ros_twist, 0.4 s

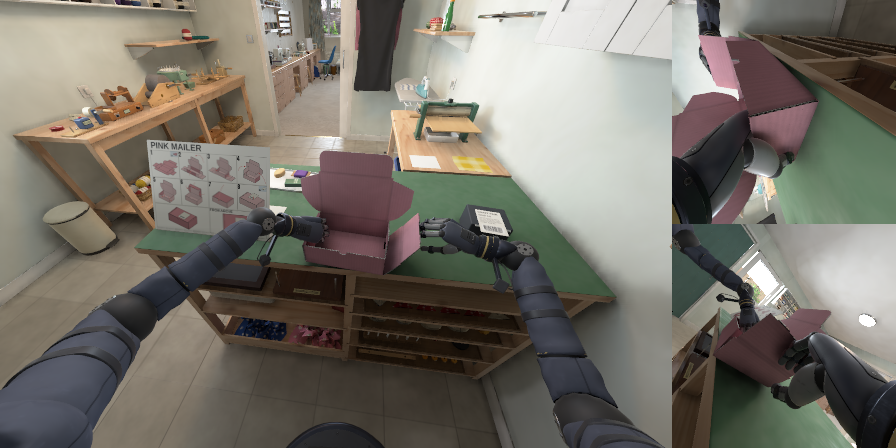R 580 -225 81, 40 64 -66, 21 64 74, 30, tips 15 24 124, 21 70 125, 4 70 125, -13 70 122, -27 72 109. L 663 86 25, 74 -10 -66, 21 97 9, 4, tips 16 -37 123, 22 -56 124, 4 -55 123, -12 -53 121, -28 -57 109. Base. Head 2 42. Camera 132 3 549, 74 3 -67, 3 -100 0

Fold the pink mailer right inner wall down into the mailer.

right_twist: {linear: {x: 0.023, y: 0.077, z: 0.030}, angular: {x: -0.10, y: 0.03, z: -0.01}}
right_gripper: {position: 0.046}
right_thumb: {thumb_x: 0.000, thumb_y: -0.015, thumb_z: 0.000}
right_index: {index_x: 0.000, index_y: 0.014, index_z: 0.000}
right_middle: {middle_x: 0.000, middle_y: 0.023, middle_z: 0.000}
right_ring: {ring_x: 0.000, ring_y: 0.013, ring_z: 0.000}
right_little: {little_x: 0.000, little_y: 0.013, little_z: 0.000}
left_twist: {linear: {x: 0.000, y: 0.000, z: 0.000}, angular: {x: 0.00, y: 0.00, z: 0.00}}
left_gripper: {position: 0.000}
left_thumb: {thumb_x: 0.002, thumb_y: -0.001, thumb_z: -0.003}
left_index: {index_x: -0.001, index_y: 0.002, index_z: -0.003}
left_middle: {middle_x: 0.000, middle_y: 0.000, middle_z: 0.000}
left_ring: {ring_x: 0.000, ring_y: 0.000, ring_z: 0.000}
left_little: {little_x: 0.000, little_y: 0.000, little_z: 0.000}
cmd_vel: {linear: {x: 0.000, y: 0.000}, angular: {z: 0.000}}
head: {pan: 0.00, tilt: 0.00}
